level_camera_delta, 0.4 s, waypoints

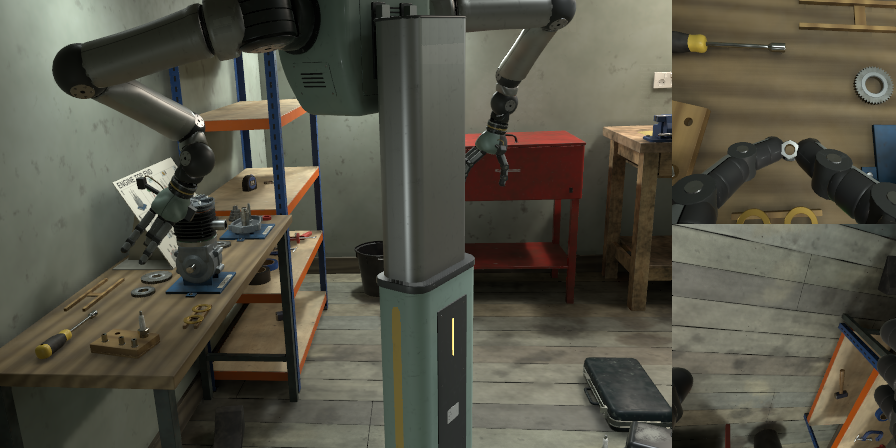R 419 394 1838, -23 96 13, -96 -21 -18, 117, tips 0 -68 145, 23 67 147, 0 67 147, -23 67 147. L -448 407 1378, -57 82 10, 18 0 98, 5, tips 0 16 144, 23 -87 141, 0 -7 147, -23 -82 143. Base. Camera 596, -1 27 96, 100 5 0

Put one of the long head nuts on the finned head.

R500500500500500500501t500499500i500499500m500500500r500499500 L516438570500514500495t500496499i500498498m500507497r500503502 B500500500
